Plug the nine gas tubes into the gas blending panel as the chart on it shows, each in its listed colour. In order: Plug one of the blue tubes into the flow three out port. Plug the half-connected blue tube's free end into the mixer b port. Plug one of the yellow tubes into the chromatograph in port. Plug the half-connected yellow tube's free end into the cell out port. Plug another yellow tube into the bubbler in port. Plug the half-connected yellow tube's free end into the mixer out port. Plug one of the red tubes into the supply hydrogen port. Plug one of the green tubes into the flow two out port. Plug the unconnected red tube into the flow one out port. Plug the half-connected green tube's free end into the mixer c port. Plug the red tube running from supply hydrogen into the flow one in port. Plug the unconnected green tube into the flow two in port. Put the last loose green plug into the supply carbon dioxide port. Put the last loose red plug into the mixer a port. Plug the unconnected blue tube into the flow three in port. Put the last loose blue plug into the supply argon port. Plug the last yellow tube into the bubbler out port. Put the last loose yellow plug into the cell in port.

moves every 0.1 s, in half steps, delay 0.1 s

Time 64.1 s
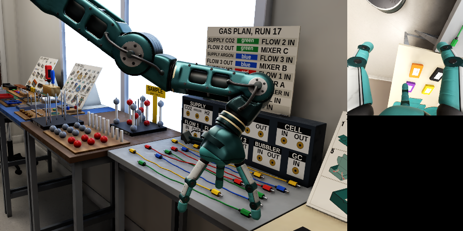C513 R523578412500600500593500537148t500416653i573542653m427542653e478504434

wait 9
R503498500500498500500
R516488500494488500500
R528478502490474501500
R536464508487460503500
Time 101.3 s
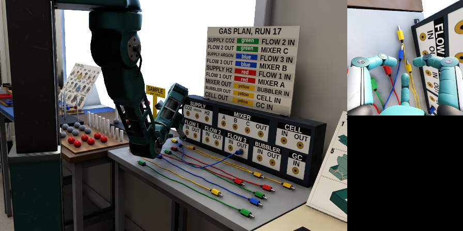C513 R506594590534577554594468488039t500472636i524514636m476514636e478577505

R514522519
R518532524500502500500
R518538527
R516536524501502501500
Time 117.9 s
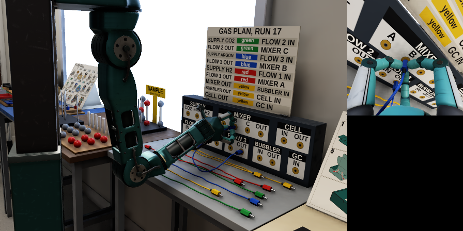C513 R556576558578509562563478425013t500485637i511507637m487508637e469587475

Rt500503498i496498497m505497497
Rt500511493i488493490m514492490
Rt500515490i484491485m519489485
Rt500513491i484491485m518490486
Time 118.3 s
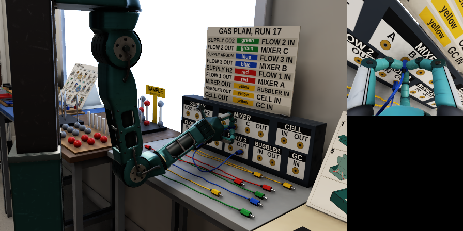C513 R556576558578508562563478425010t500486636i510506637m488507636e469587475

R501502501t500513490i483490483m518489485
R503502503t500515489i481489481m520488483
R504502504t500516487i479488478m522487480
R508502506t500517487i478487477m523486479
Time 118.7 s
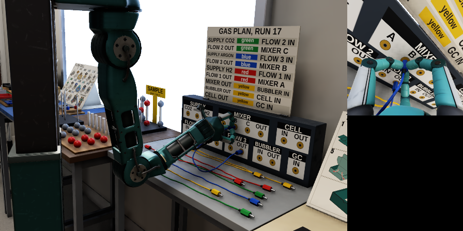C513 R556576558578508562563478425010t500486636i510506636m488507636e470587475

R511502509
R513502512
R515504514501502499500
R518504514
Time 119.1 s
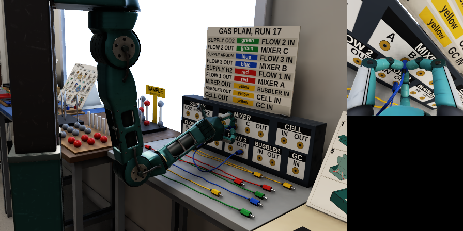C513 R557576559578508562562479425010t500486635i510506636m488507636e470587475

R519504515
hold
R509504508t500509494i487493490m513492491
R504502504t500500501i499500500m501500500
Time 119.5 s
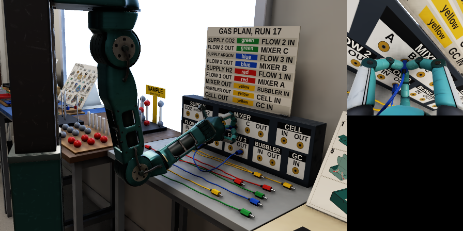C513 R558576559578507562562479424010t500486635i510506636m488507635e471587476

R503502503t500499500i501500500m500500501
R501502501t500498500i501501500m499501500
R500502500t500498500i502501500m498501500
R499500499t500497500i502501500m498501500
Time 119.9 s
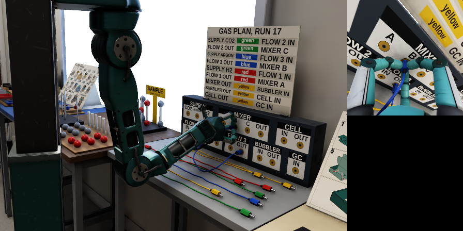C513 R558576559578508562562479424014t500484636i512507636m486508636e471587476

Rt500492500i509505500m493504500
Rt500494500i509505500m494503500
Ri507504500
Ri502501500
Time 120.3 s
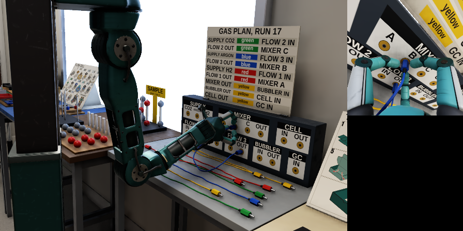C513 R558576559578508562562479424029t500478636i520512636m480511636e470587475

hold
R491498492
R474496480
R464494471
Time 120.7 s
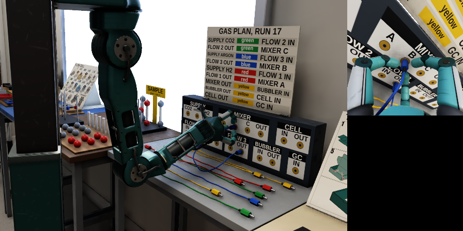C513 R555576557578508562562479424030t500477636i520512636m480512636e468587474

R461494468
R461494468
R461494468
R470494476
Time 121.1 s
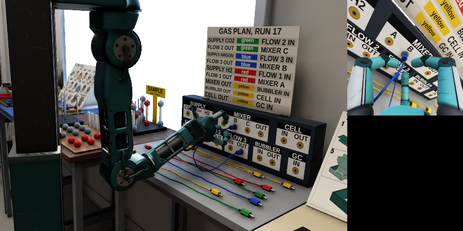C513 R546574550578508562562479424030t500477636i520512636m480512636e459588468

R485498489
hold
hold
hold
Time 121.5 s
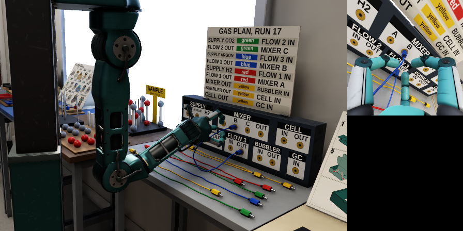C513 R544574549578508562562479424030t500477636i520512636m480512636e457588467

hold
R500498500
R500490500e501492501
R500474500e500476500
R500458500e501462501
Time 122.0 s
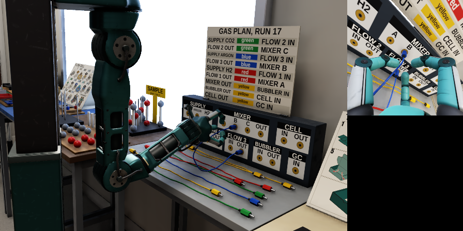C513 R544572549578508562562479424030t500477636i520512636m480512636e457585467

R500450500e503458503
R500452500e503458503
R500458500e500458500
R500460500e500458500
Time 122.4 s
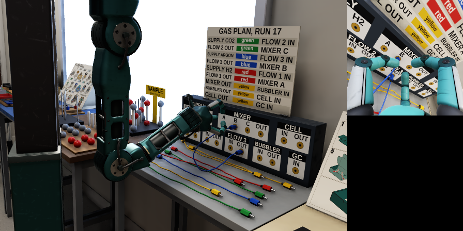C513 R544562549578508562562479424030t500477636i520512636m480512636e458576467

R500468500e496458498
R500484500e496472498
hold
hold
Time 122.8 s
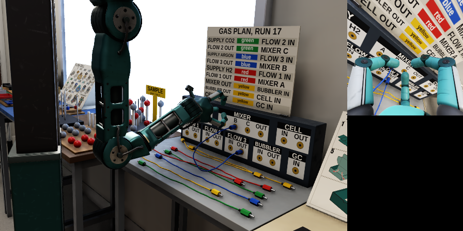C513 R544557549578508562562479424030t500477636i520512636m480512636e457570467

hold
hold
R514496482503506500500t500498500i501501500m499501500
R528492465508514503500t500496500i503502500m497502500
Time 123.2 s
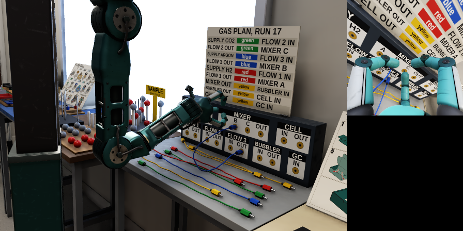C513 R545556548578507562562479424030t500477636i520512636m480512636e457570467

R538492456521522511500
R541494453533528516500
R541496453540532521500
R538496453544532523500
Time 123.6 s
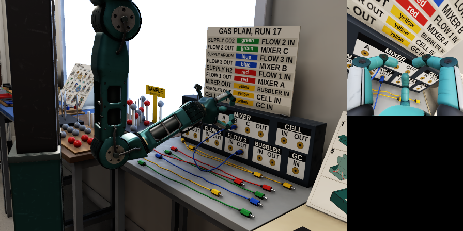C513 R553555538587505548548499412036t500474636i523513636m477513636e455570466

R538496453545530521500
R540496454545530521500
R540500454547532523500
R540500454547532523500
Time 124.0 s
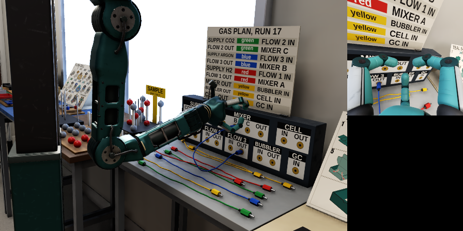C513 R562554528595508529525536410037t500473636i523513636m477513636e454570466

R540506454547532523500
R538512456547532523500
R535524458545532524500
R533534462545532527500
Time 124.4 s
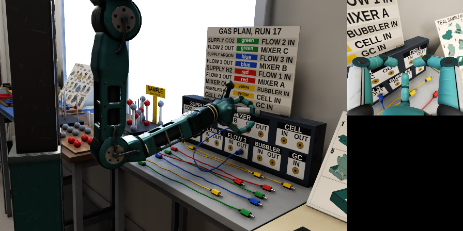C513 R571557517598518511495568427037t500473636i523513636m477513636e457570467

R532544467545532530500
R527550470545532530500
R523554474543532531500
R521558476543534531500
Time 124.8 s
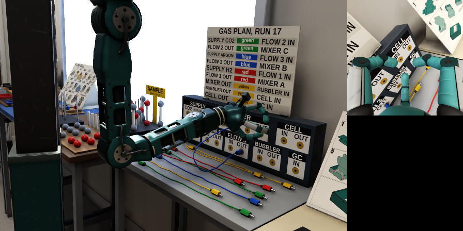C513 R577567509593538498465584458037t500473636i523513636m477513636e462570470

R521558479542536532500
R522558480540538534500
R524560479539540535500
R525562480533540535500
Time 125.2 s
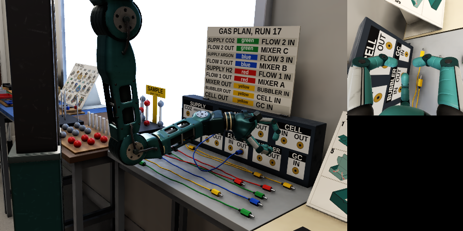C513 R581581505579561490439579498037t500473636i523513636m477513636e471569476

R526560485518530529500
R525552489503518521500
R515532492498508513500
hold
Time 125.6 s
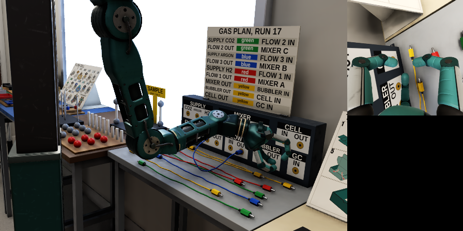C513 R586593501563576484427565520037t500473636i523513636m477513636e480567481

hold
hold
R511512498
R523524493
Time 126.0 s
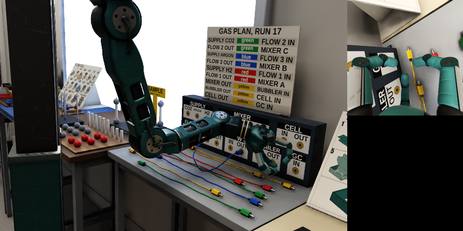C513 R586594501562576484426565520037t500473636i523513636m477513636e481567481

R532534491500502500500
R532538491
R527536492
R522534494500500500500
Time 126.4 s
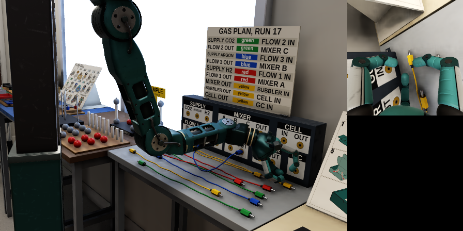C513 R593602499562577483426564521037t500473636i523513636m477513636e486565482

R514526495
R510520496
hold
hold
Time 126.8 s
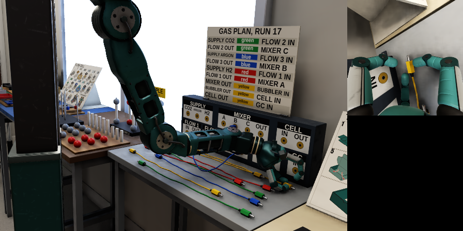C513 R596607498562576483426565521037t500473636i523513636m477513636e489564483

R500502500t500500501
Rt500504501i498499501m502499501
Rt500506500i496498500m504498500
Rt500505500
R500502500t500504500i496497500m504497500
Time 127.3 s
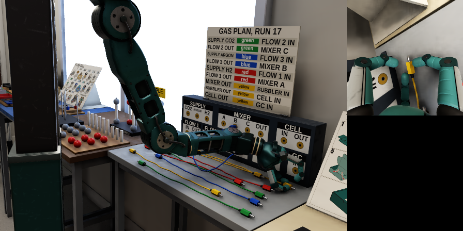C513 R596607498562577483426564521031t500478636i521512636m479512636e489564483

Rt500503500i496498500m504498500
Rt500503500i496498500m504498500
Rt500503500i496498500m504498500
Rt500503500i499500500m499500500
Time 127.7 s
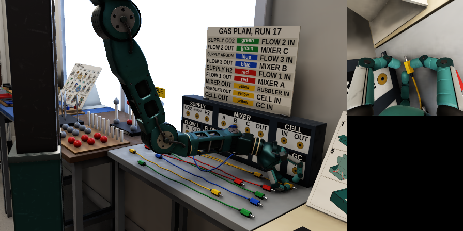C513 R596607498562577483426564521022t500481637i517510637m483510636e488564483

Rt500504500i501500500
Rt500504500m499501500
Rt500504500
Rt500504500
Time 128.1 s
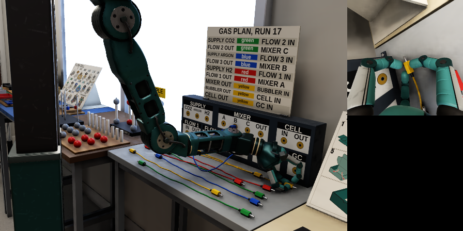C513 R596607498562577483426564521019t500486637i517510637m483510636e488564483

Rt500501499i497498499m503498499
Rt500502498i493496497m506496497
Rt500504496i490494494m509495495
Rm508495495
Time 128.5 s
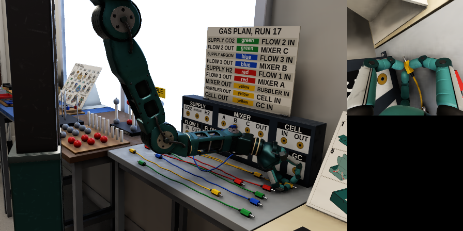C513 R596607498562577483426564521014t500489635i515509636m485509636e488564483

R500498500
R500492500t500501500m508495495
R500484500i491495494
R500476500t500500501
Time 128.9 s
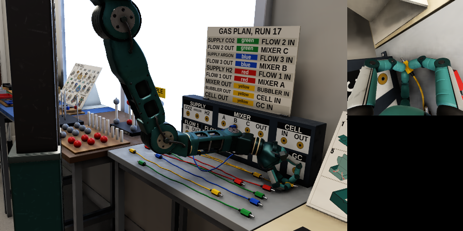C513 R596606498562576483426564521012t500492633i515509636m485509636e488564483

R500474500
R500482500m509496494
hold
Rm509496494
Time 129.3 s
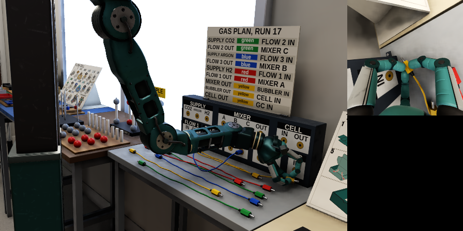C513 R596602498562576483426564521012t500492633i515508636m485509636e488565482

Rm509496494
R500498500i491496493m509496494
R500486500501492492500t500499501i490496493m509496494
R499472499501484483500i490496493m509496494
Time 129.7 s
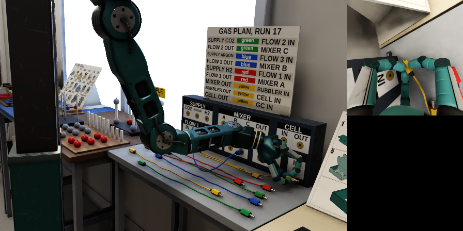C513 R596600498564575484427566519012t500492633i515508636m485509636e487565482

R495466494501470477500i490496493m509496494
R491466492499460474500i490496493m509496494
R484468490493454474500i490496493m509496494
R477470489490450477500i490496493m509496494
